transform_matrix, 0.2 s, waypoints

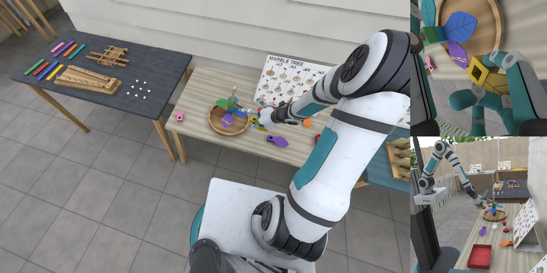R 563 60 903, 37 43 -82, -90 -7 -44, 85, tips 0 -107 138, 23 -8 148, -12 -17 93, -15 19 147, -97 -32 140. Camera 6 202 1649, 47 11 -88, 23 -97 0
matrix: 0.242 -0.898 0.369 0.563 -0.900 -0.067 0.430 0.060 -0.361 -0.436 -0.824 0.903; gripper: 0.085; thumb: 0.000 -0.107 0.138; index: 0.023 -0.008 0.148; middle: -0.012 -0.017 0.093; ring: -0.015 0.019 0.147; little: -0.097 -0.032 0.140

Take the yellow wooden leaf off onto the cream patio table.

matrix: 0.367 -0.863 0.348 0.563 -0.827 -0.132 0.547 0.050 -0.426 -0.488 -0.762 0.862; gripper: 0.070; index: 0.008 0.000 0.140; ring: -0.003 0.008 0.140
